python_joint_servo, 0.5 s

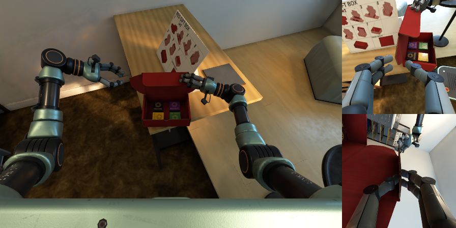R joints 29 4 55 102 -78 -119, 625 -50 1030, 26 96 12, -38 -1 93, 0, tips 0 -5 144, 12 9 146, -12 7 146. L joints 33 23 74 73 -90 9, 629 225 1037, 27 -77 -57, -96 -20 -18, 25, tips 0 22 146, 12 -21 147, -12 -21 147. Torso joints 783. Base. Head 0 57. Camera 124 1 1531, 54 0 -84, 0 -100 0
right.servo_j([0.509, 0.071, 0.951, 1.778, -1.366, -2.080])
right.gripper.move(0.000)
right.move_thumb(0.000, -0.005, 0.144)
right.move_index(0.012, 0.009, 0.146)
right.move_middle(-0.012, 0.007, 0.146)
left.servo_j([0.580, 0.393, 1.289, 1.269, -1.575, 0.163])
left.gripper.move(0.025)
left.move_thumb(0.000, 0.022, 0.146)
left.move_index(0.012, -0.021, 0.147)
left.move_middle(-0.012, -0.021, 0.147)
torso.move(0.783)
base.move(0.000, 0.000, 0.000)
head.move(0.000, 0.999)

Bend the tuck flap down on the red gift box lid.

right.servo_j([0.467, 0.085, 1.214, 1.550, -1.335, -1.233])
right.move_thumb(0.000, 0.024, 0.125)
right.move_index(0.012, -0.020, 0.130)
right.move_middle(-0.012, -0.016, 0.133)
left.servo_j([0.581, 0.393, 1.288, 1.267, -1.575, 0.163])
left.gripper.move(0.026)
head.move(-0.001, 0.999)
